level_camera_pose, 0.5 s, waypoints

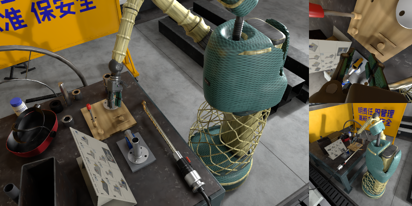R -306 1047 1052, -13 86 -49, 67 44 59, 43. Base. Camera 1226, -4 71 71, 100 6 0
R423762513487586451567544559043 B500500500

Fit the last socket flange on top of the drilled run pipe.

R425776560447565446549576543043
